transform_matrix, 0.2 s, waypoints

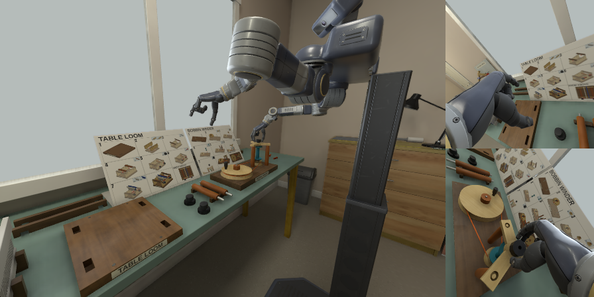R 536 -295 231, 0 0 -100, 68 74 0, 45, tips 15 17 124, 23 77 125, 6 77 126, -10 41 66, -21 40 59. L 461 339 414, 39 13 -91, -76 -51 -40, 57, tips 15 2 124, 15 -96 125, 6 -44 74, -10 -40 66, -22 -39 60. Base. Camera -90 812 438, 65 -73 -21, -74 -67 0
right matrix: -0.736 0.676 -0.004 0.536 0.676 0.736 -0.002 -0.295 0.002 -0.004 -1.000 0.231; gripper: 0.045; thumb: 0.015 0.017 0.124; index: 0.023 0.077 0.125; middle: 0.006 0.077 0.126; ring: -0.010 0.041 0.066; little: -0.021 0.040 0.059
left matrix: 0.516 -0.762 0.391 0.461 -0.851 -0.508 0.134 0.339 0.096 -0.402 -0.911 0.414; gripper: 0.057; thumb: 0.015 0.002 0.124; index: 0.015 -0.096 0.125; middle: 0.006 -0.044 0.074; ring: -0.010 -0.040 0.066; little: -0.022 -0.039 0.060
base: 0.000 0.000 0.000

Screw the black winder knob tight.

right matrix: -0.951 0.310 -0.006 0.535 0.310 0.951 -0.015 -0.295 0.001 -0.016 -1.000 0.228; gripper: 0.044; little: -0.022 0.040 0.059
left matrix: 0.516 -0.763 0.389 0.461 -0.851 -0.508 0.132 0.339 0.096 -0.399 -0.912 0.412; thumb: 0.015 0.002 0.125
